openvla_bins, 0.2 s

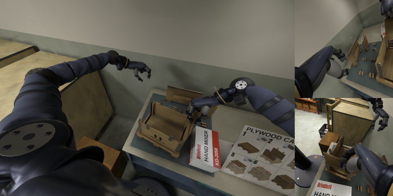R 213 103 507, -18 89 41, -88 -33 33, 3, tips 15 37 125, 23 55 126, 6 55 125, -10 43 56, -22 42 51. L -16 -126 698, 38 66 65, -89 46 5, 32, tips 14 -23 124, 23 -70 125, 7 -70 125, -10 -40 66, -21 -40 59. Base. Camera 733, 0 -67 -74

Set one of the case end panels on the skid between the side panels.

127 140 142 128 129 127 0 128 128 128 128 128 128 128 128 128 128 128 128 128 128 128 128 128 128 128 128 128 84 128 128 128 128 128 128 128 128 128 128 128 128 128 128 128 128 128 128
